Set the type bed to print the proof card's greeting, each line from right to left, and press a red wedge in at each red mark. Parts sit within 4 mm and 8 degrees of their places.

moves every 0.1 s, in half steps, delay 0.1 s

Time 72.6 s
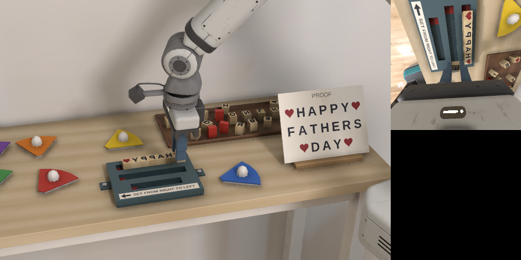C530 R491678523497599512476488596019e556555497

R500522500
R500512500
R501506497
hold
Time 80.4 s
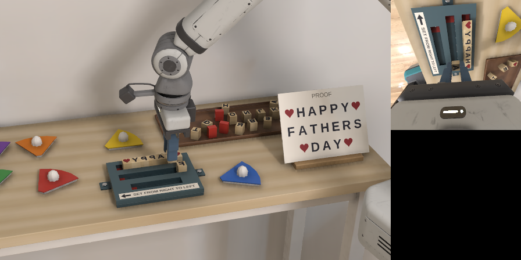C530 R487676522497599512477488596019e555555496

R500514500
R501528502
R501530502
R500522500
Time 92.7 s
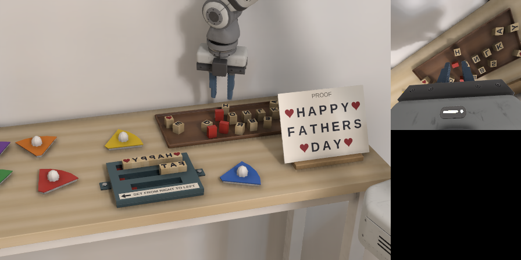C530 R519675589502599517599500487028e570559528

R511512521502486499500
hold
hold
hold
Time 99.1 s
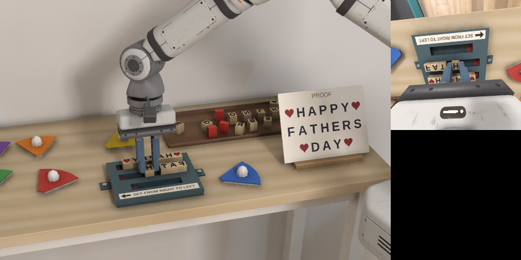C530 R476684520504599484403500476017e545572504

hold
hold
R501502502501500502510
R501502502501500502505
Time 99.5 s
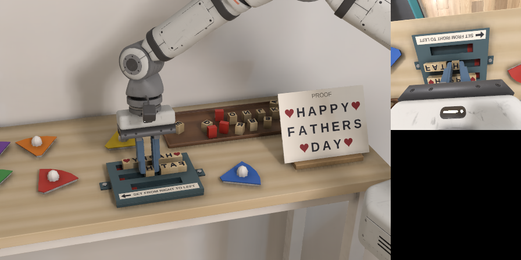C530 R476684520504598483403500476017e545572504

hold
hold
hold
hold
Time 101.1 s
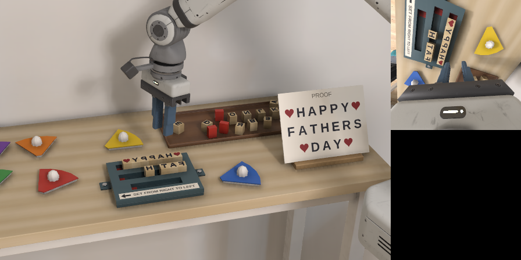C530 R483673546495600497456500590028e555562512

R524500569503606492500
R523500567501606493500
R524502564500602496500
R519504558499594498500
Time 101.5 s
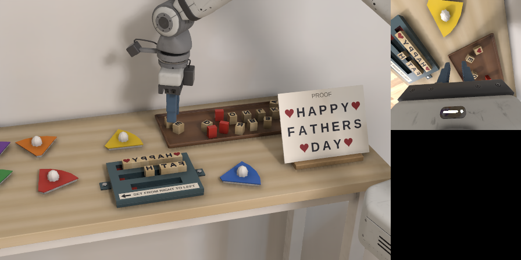C530 R489674562500600500541500591028e556566518

R514510545500570500500
R509518527500544500500
R504514512500520500500
hold
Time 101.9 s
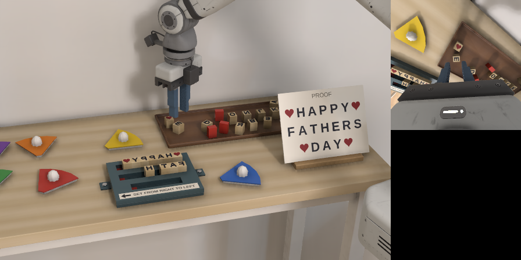C530 R491676568500600500565500576028e556569522

hold
hold
R502506499
R502514499
R502526499
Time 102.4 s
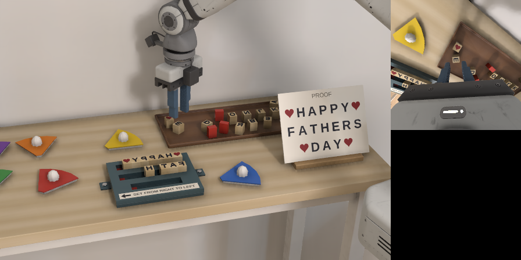C530 R491677568500600500565500576028e556569523

R502534499
R500534500
R500528500
R500516500
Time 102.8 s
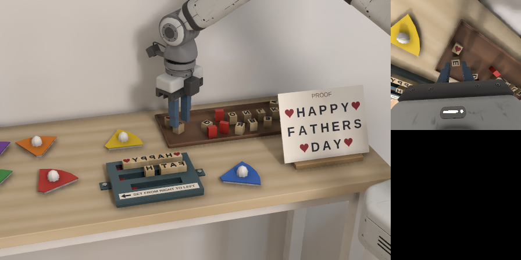C530 R491684568500600500565500576028e554573524

hold
R500498500
hold
R500498500500500500472
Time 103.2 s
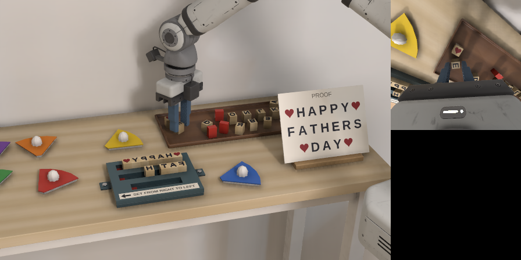C530 R491685567500600500565500576028e554573524

hold
hold
hold
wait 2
R500486500
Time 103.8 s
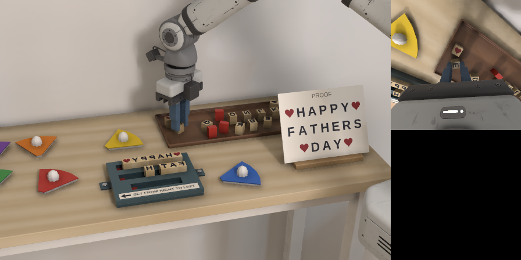C530 R491685568500600500565500576019e554573524

R500470500
R501450497500504500500
R498442492500508500500
R491456478500526500500
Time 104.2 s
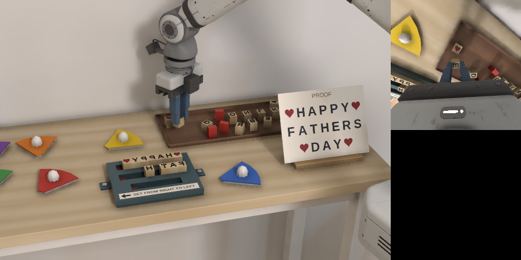C530 R491678567500600500566500575019e557568522

R484478461500548500500
R477494442500572500500
R472498429500590500500
R469498422502598504500
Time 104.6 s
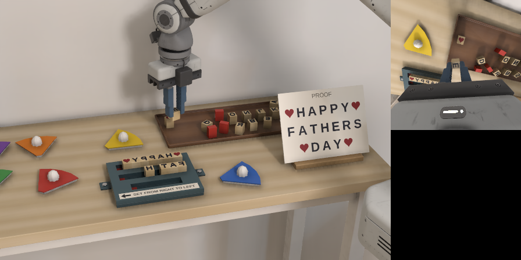C530 R486673555500600500595500533019e555565516

R466498421505600504500
R468500420505602506500
R466500421506602508500
R469500422505602509500
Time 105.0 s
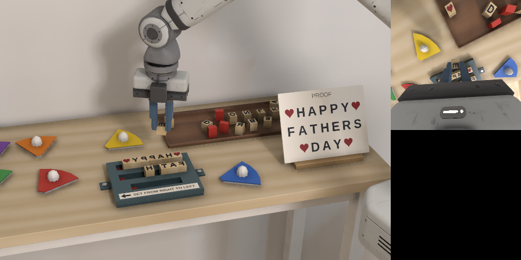C530 R480673540499600505595503468019e552563505

R467498423506602511500
R469502426506596511500
R472504433504586512500
R480512452500564509500
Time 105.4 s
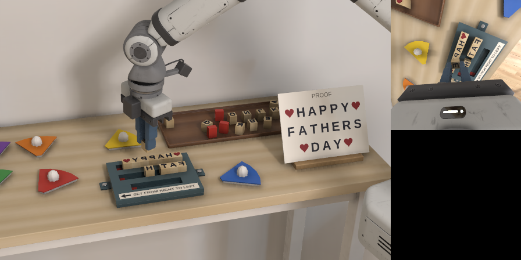C530 R473673524497599511549511413019e548563495

R487516471498540505500
R495512487499518503500
hold
hold
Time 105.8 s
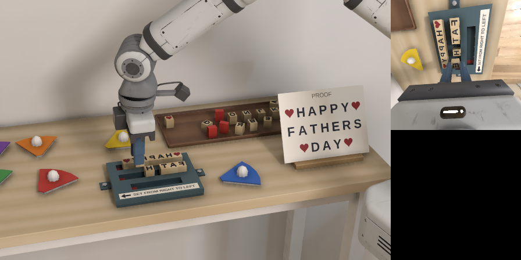C530 R470676518497599512525512404019e547564493

R500500500
R500502500500502500500
R500514500
R500526500
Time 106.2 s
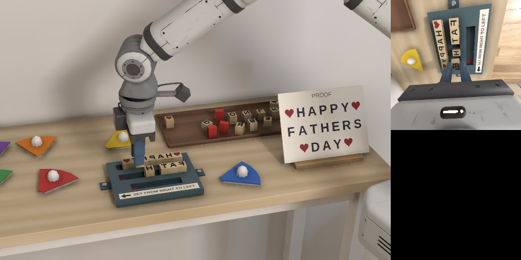C530 R470676518497599512524512404019e546565494

R499528498
R499520498
R500512500
R500508500
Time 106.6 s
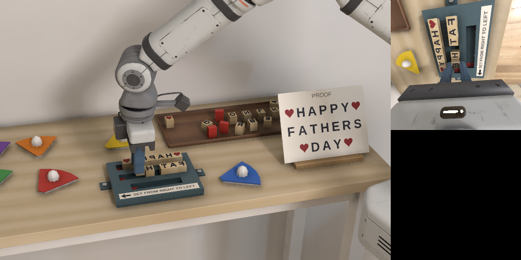C530 R470682518497599512524512404019e545567494

R501504497
R502502495497500499500
R503504496492500497500
R504508500484500495500
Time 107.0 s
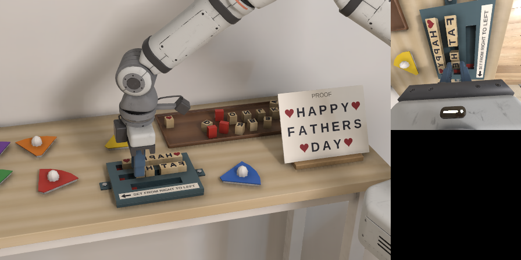C530 R470683518497600509524510403019e544568494

R511508503484500495500
R515506503487500497500
R518502504
R518500504
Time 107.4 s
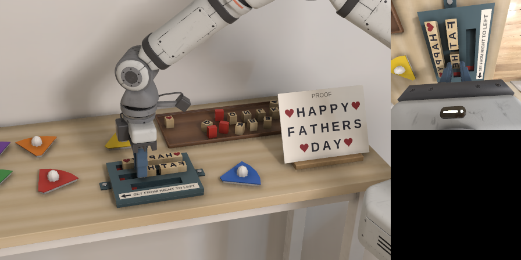C530 R473684519499600500524500403019e545569498

R510502502499500498500
R503504501
hold
hold
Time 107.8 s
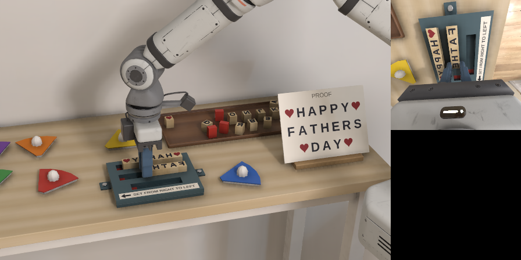C530 R474684519500600500524500403019e545569498

R500500500
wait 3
R500500500500500500510
R500500500500500500509
hold
hold
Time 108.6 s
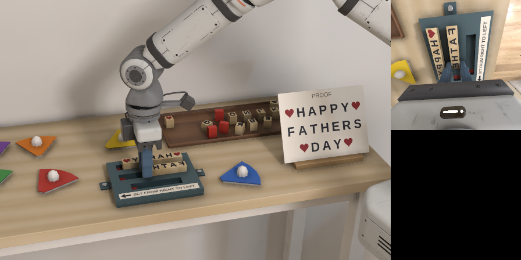C530 R474684519500600500524500403028e545569498

hold
hold
R502486499
R503472501
R508454507500502500500
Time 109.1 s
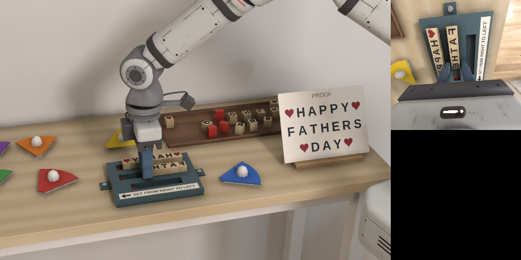C530 R474681519500600500524500403028e546567498

R517448516500506500500
R538460534500512500500
R560480555500518500500
R576494573500524500500
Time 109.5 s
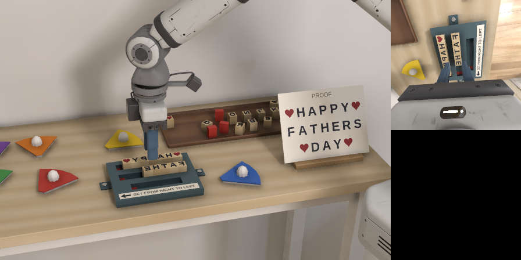C530 R480674525500600500518500402028e553559501

R589498585500530500500
R595498588500530500500
R595500588500530500500
R593500589502530499500
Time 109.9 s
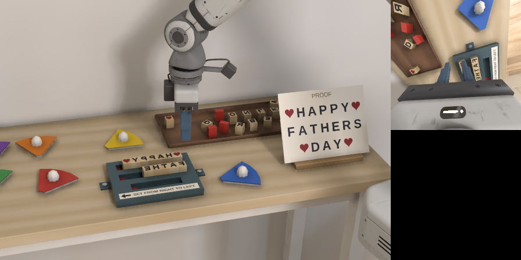C530 R500673543499600500496500400028e563553510

R592500587501530497500
R587502581499528498500
R578506572500524500500
R557512554502518499500
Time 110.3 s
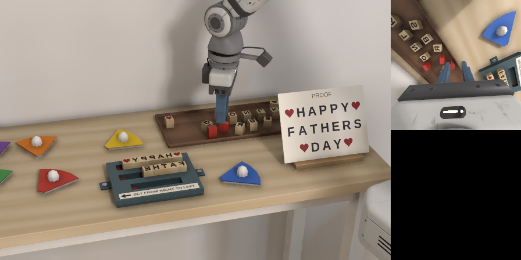C530 R519674561500600499475499403028e573550519

R534516532502512499500
R515512515
R505504504
hold
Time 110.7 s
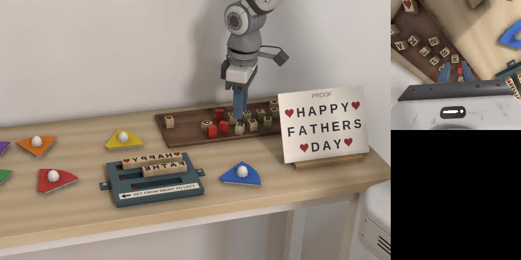C530 R526676567500600500467500405028e574551522

hold
hold
R500506500
R498514501
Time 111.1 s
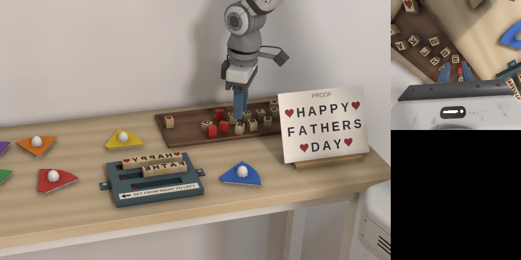C530 R526677567500600500468500405028e574552523

R498528501
R497536499
R499534498
R500528500
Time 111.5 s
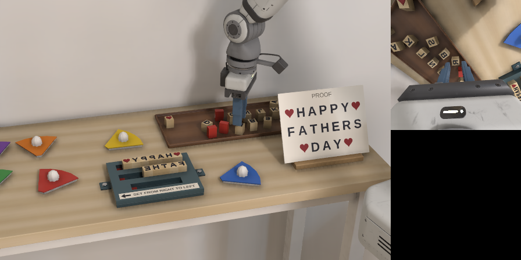C530 R525683567500600500468500405028e571555525

R500516500
R500504500
hold
hold
R500500500500500500472
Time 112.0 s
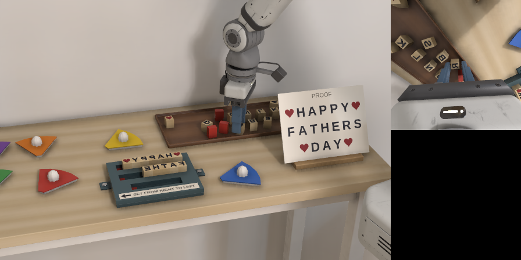C530 R525686567500600500468500405028e571556525

hold
hold
hold
hold
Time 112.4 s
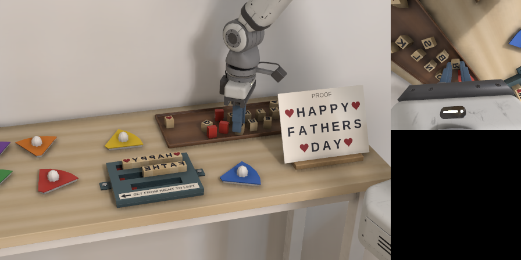C530 R525686567500600500468500405019e571556525

hold
R500484500
R500464500
R498446496
R490442489500498500500
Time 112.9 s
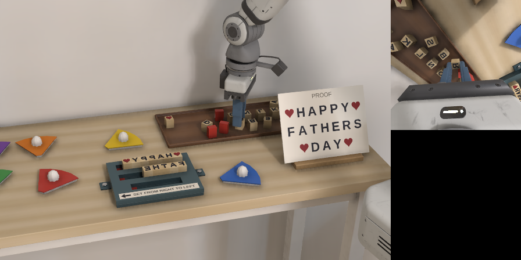C530 R525677567500600500468500405019e573553523

R466460470500490500500
R441482447500482500500
R417496426503476501500
R403498413505472502500
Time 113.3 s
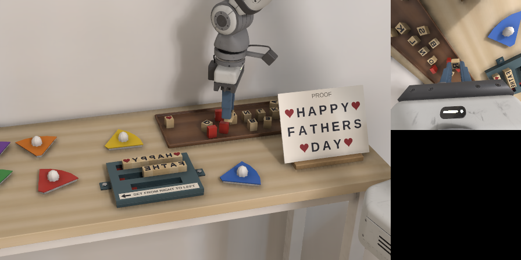C530 R513673557500600501479501402019e569551516

R396498408507470501500
R395500406507470501500
R396502408507468501500
R397498409508468503500
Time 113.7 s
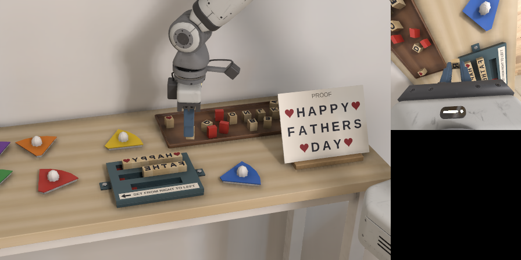C530 R490673537499600507502507400019e557556504

R400500412509472500500
R409502421509474500500
R433510440504480500500
R460516462500488500500
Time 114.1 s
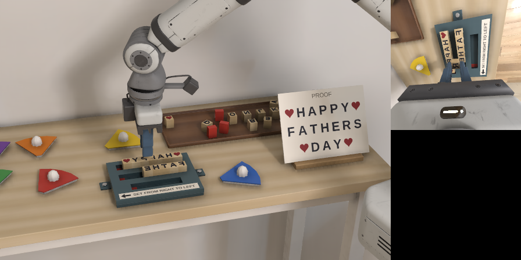C530 R471674520498599512522513403019e548563494

R482512482
hold
hold
hold
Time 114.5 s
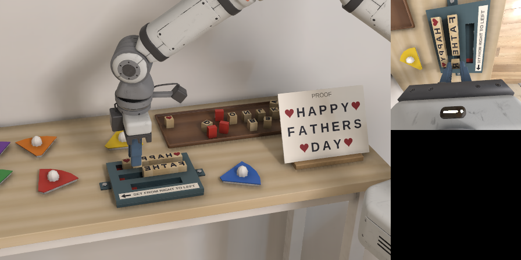C530 R469676518497599512523512404019e546565493

hold
hold
R499514503
R499530503
R499532503
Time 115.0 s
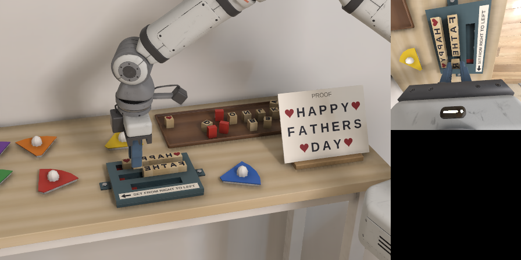C530 R469679518497599512523512404019e545567494

R501522502
R502512499
R501506497
R500502496
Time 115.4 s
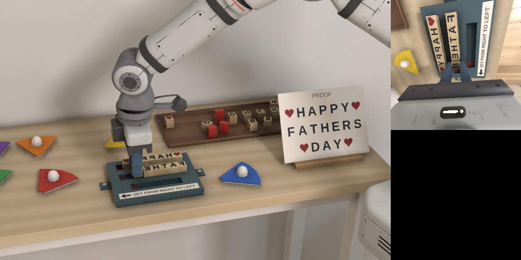C530 R469683518497599512523512404019e544569494

R502502495497498499500
R504506498490498498500
R507510501485500497500
R506512503485500497500
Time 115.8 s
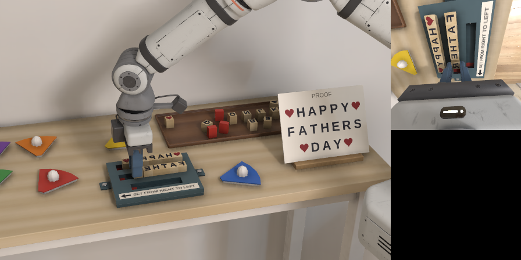C530 R470684518498600505524506403019e544570496

R502510504489500497500
R501506502495500498500
hold
R501502502500500500500
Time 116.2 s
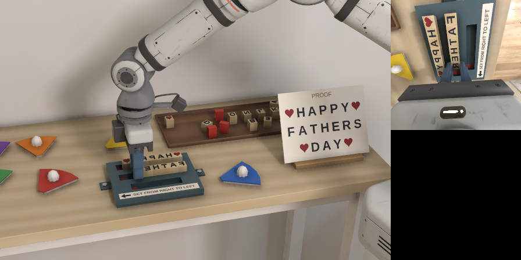C530 R470685518500600500524500403019e543571498

hold
R501502502500500500510
R500502500500500500509
hold
hold
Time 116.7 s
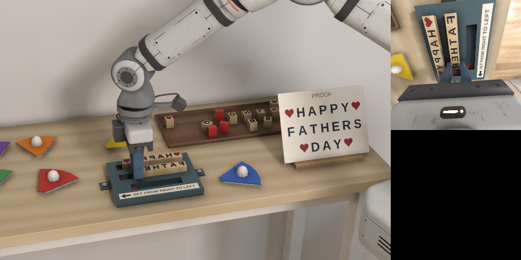C530 R470685518500600499524499403028e543572498

hold
hold
R501484502
R503468501
R508450507500492500500
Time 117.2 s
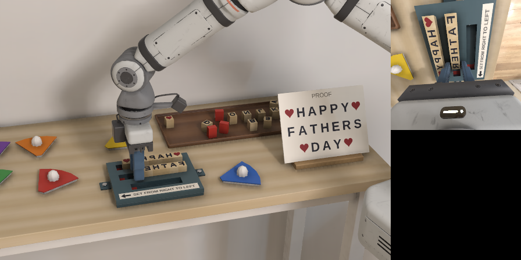C530 R470682518500600500524500403028e544570498

R519444515502480499500
R541458535502458499500
R560482555500432500500
R575496576499414498500
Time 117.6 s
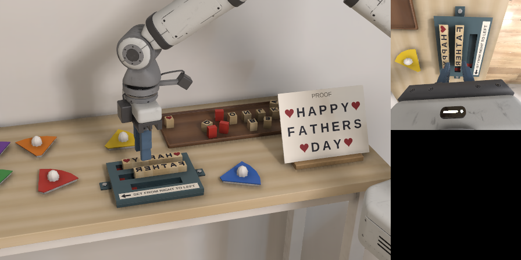C530 R476674524500600500546500411028e551561500

R581498587501402497500
R581498591502398499500
R582500593500396500500
R584500592499396498500
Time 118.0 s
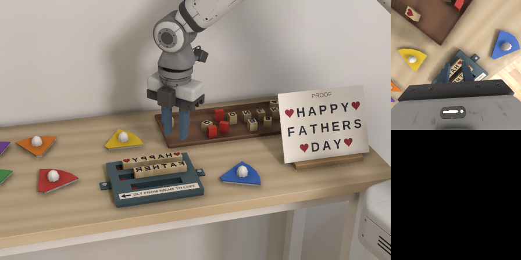C530 R494673542499600500594501465028e560556510

R584500589501396497500
R588500583502396499500
R594500577502396499500
R601500569501396497500
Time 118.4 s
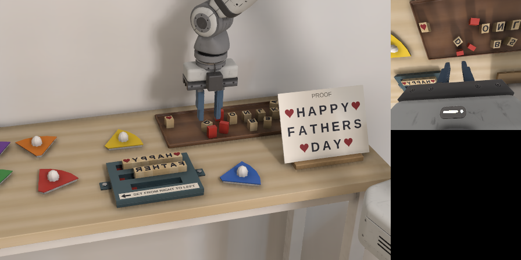C530 R515673563499600500587501549028e570553520

R606500558501398497500
R606502544502402499500
R599504530502410499500
R574512516501434497500
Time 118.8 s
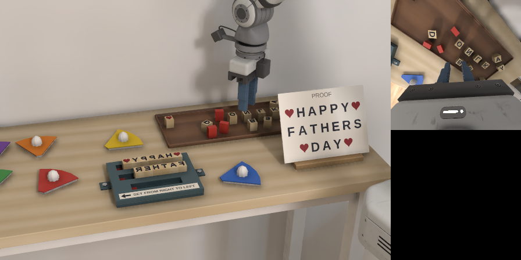C530 R535674573499600500540500592028e582548525

R547516507499460498500
R522512502500480500500
hold
hold
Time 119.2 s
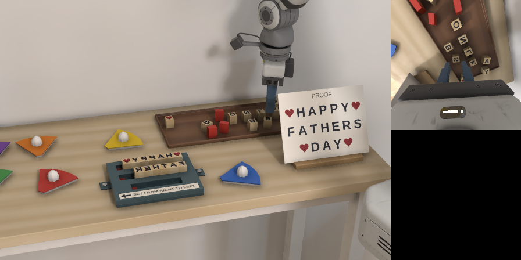C530 R544676574499600500514500599028e584548526

hold
R500508500
R500516500
R498526501
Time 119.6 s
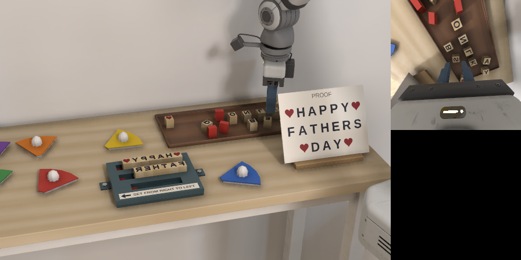C530 R544677574500600500514500599028e583549527

R498534501
R498534501
R500528500
R500516500500498500500
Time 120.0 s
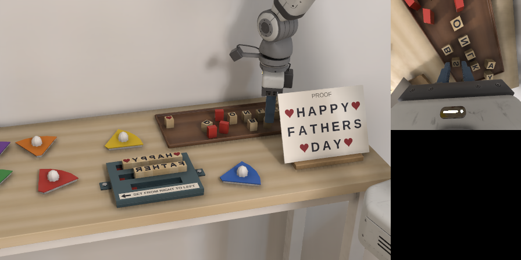C530 R544684574500600500514500599028e581552530

hold
hold
hold
R500498500500500500472
hold
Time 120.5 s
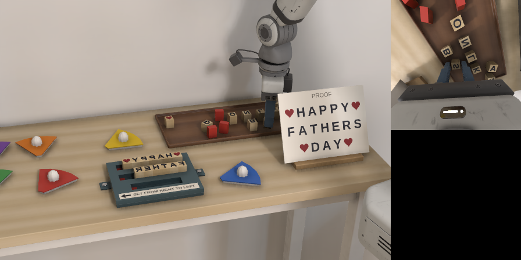C530 R544686574500600500513500599028e580553530

hold
hold
hold
hold
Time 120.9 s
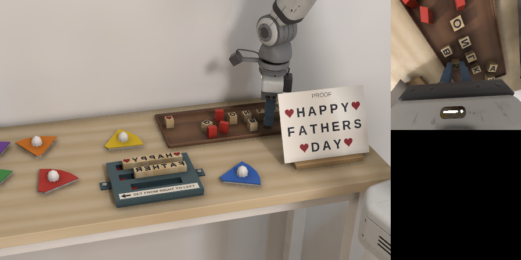C530 R544685574500600500513500599019e580553530

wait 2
R500484500
R499466498500502500500
R496448497500504500500
R487442497500510500500
